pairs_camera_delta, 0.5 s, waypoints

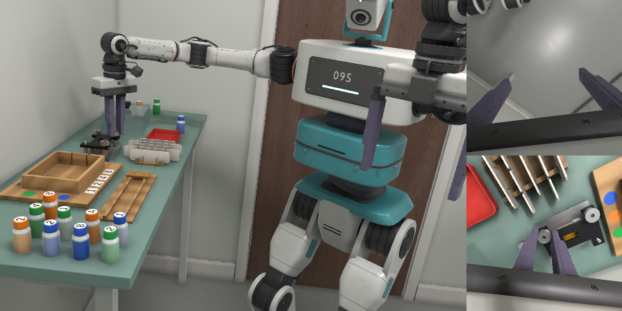R -359 -74 1260, -9 94 34, -60 22 -77, 23. L 276 32 653, -9 94 34, 73 29 -61, 128. Base. Camera 457, 9 -94 -34

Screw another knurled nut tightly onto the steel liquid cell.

R: position x=+0 y=+0 z=+1 rotation rx=-6.0 ry=+61.8 rz=+22.5 grip=-23 | L: position x=+0 y=+0 z=+0 | base forward=+0 left=+0 turn_left=+0.0
